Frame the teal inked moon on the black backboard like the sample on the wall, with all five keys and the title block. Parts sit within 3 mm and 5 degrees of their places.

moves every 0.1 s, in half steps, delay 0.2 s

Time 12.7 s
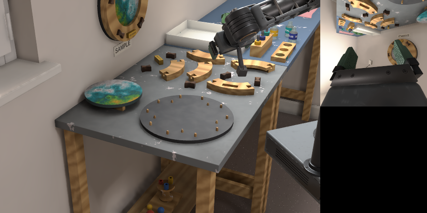C528 R551625577493561579407525472094e632579569

B520502572
B521502574
R500500500 B521502572
B519502568
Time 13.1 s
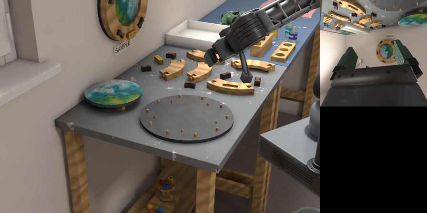C528 R546625561475561575416525451094e627579572

B517501562
B514501552
B511501540
B507501526
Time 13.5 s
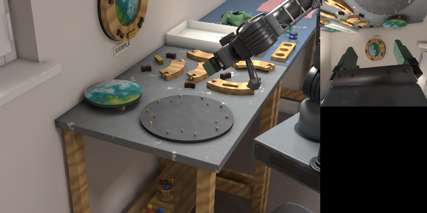C528 R544625550463561570426525438094e622579574

hold
R500500503
hold
hold
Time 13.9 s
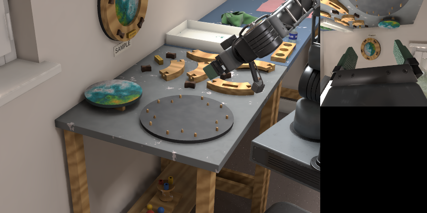C528 R544625548461561569428525436094e620579575

hold
R483492509496508515500 B500500500
R460484522490516533470
R431482542481524554500
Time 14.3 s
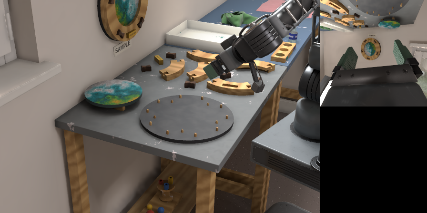C528 R543624549460560569425522437094e620579575

R411484557473530570500
R402488566467532581500
R403492568463530583500
R410500572459524577500
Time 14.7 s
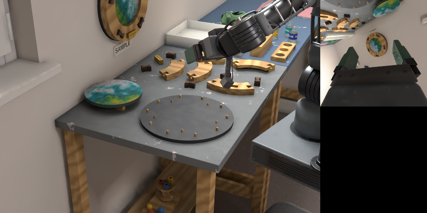C528 R526621560448551568415475454081e618579576

R417512572457520573500
R426524571454516568500
R433536569450514563500
R444548568447512555500
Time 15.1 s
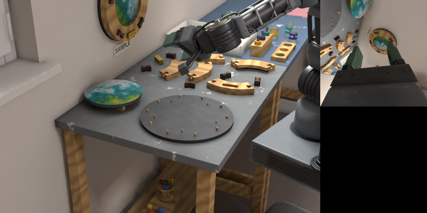C528 R508623574434540564437425482064e615580578

R455560564448508546500
R469566549458506533500
R481570534471504520500
R490554515484502510500
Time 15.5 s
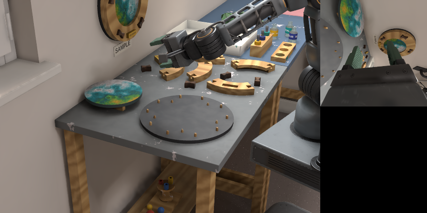C528 R499635587426537556465407515064e610581579

R498536506
R502518501
hold
R500502500
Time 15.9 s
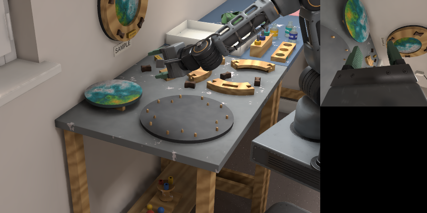C528 R498643589425537554470407522064e607582579

hold
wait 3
R491496505
R479494511
R462516519503500500500
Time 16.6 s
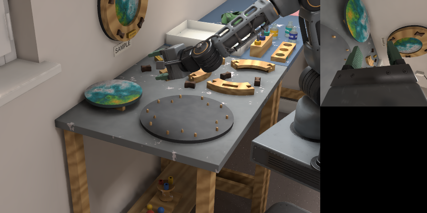C528 R497643590425537554470407522064e606582579

R452544526
R448576530
R454592530
R466602524498498499500
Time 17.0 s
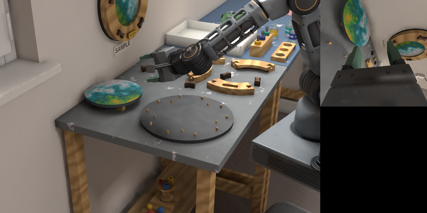C528 R488651595425537555469407521064e596586579

R479598517
R491570508
R498540503
R502518501
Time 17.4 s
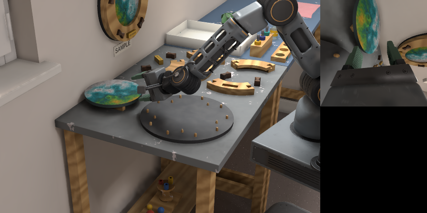C528 R483670598425538554469407521064e583593579

R502508501
hold
R500500500
hold
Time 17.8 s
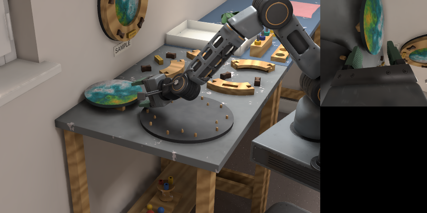C528 R483672598425538554469407521064e582594579

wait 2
R493502505
R484508510
R471514520
R465518526
R465516526
R471514520
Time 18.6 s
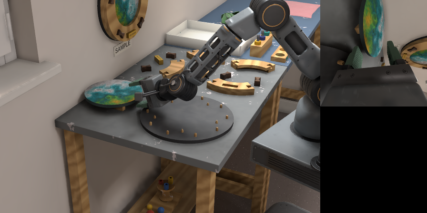C528 R479674601425538554469407521064e577598580

R483510512
R492504507500500500460
R499498502500500500460
R499494502500500500460
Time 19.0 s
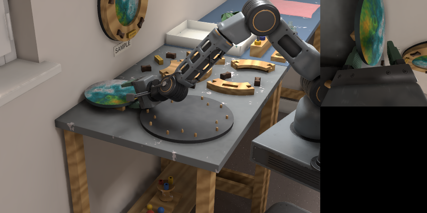C528 R474677605425538554469407521064e574601581

R499486502
R497476500
R497464500500500500460
R497462500500500500460
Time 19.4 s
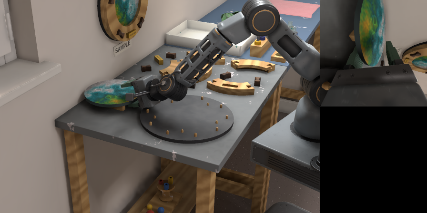C528 R473674605425538554469407521045e575600581

R498462503500500500464
R499470502
R499478502
R500488500
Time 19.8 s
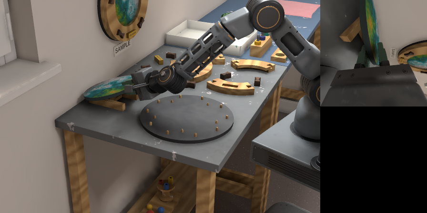C528 R473667606425538554469407521014e578597582

R500494500
hold
hold
hold
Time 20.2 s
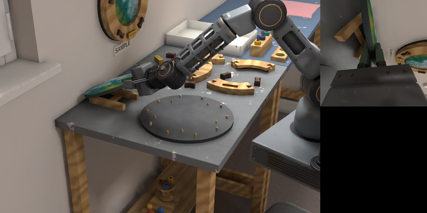C528 R473666606425538554468408521013e579596582

R500486500
R500472500
R500454500
R504446498
R516454490502502504500
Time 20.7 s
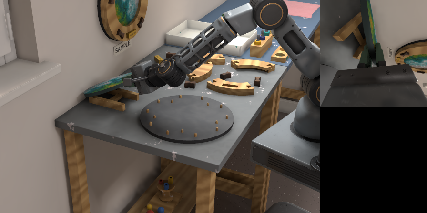C528 R473661606425539554468408522013e581595582

R533468480502506504500
R559480465502510501500
R581486452502514501500
R596490443502516501500
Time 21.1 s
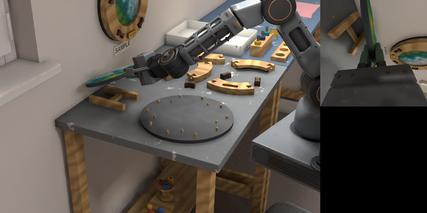C528 R477654603426538556469408522013e588590580

R598496440502516501500
R600498441502516501500
R601498440500516503500
R601500440500516503500
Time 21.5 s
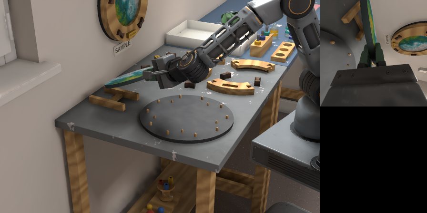C528 R497653591433538564472408525013e599585576

R600502441502516501500
R599506443502516501500
R592510445502514501500
R572516457502512501500
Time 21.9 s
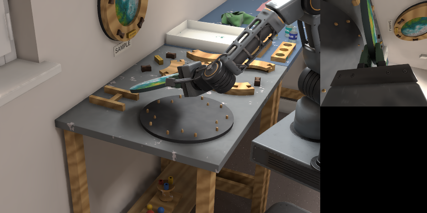C528 R520653577442538572476407529013e608582573

R549520470502508501500
R526524487
R508524496
R500516500
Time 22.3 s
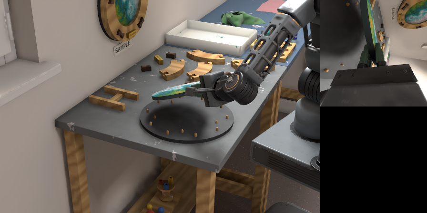C528 R531656570446537576477407530013e609582570

R500508500
hold
hold
hold
